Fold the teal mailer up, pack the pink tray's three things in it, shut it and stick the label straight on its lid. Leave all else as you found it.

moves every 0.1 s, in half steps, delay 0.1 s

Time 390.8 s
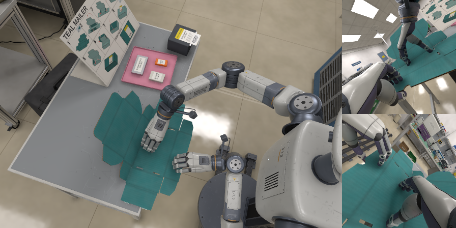C564 R502748339482598505467498405088t514494625i520600626m504594626r488600622l472599605e581718405 L527751315439579501579561498027t515474625i521433625m504432625r488432622l473430609e578764239

Rt501515502i500492501m500501500
Rt501511502i500493501m500502500 L494496502500498500500
Rt501509501i500494501 L496480506501496502500
Rt501507501i501496501m500502500 L493460509500494504500
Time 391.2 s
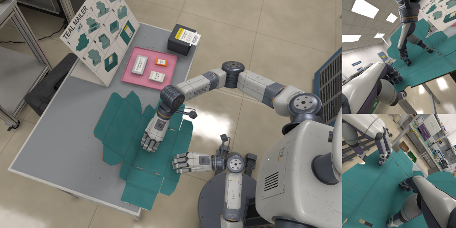C564 R502748339482598504468498405089t515493624i520600625m504596626r488600622l472599605e581718405 L527749316438579500579562500027t515475625i521433625m504432625r488432622l473430609e578764241

Rt500506501i501497501m500502500 L483442511499496509500t500499500e477492538
Rt500505501m500502500 L469434513499498509500t501497499e464488539
Rt500504501i500498500 L451438517501500508500t502494499e457486538
Rm500501500 L437452520t503491499e458484535
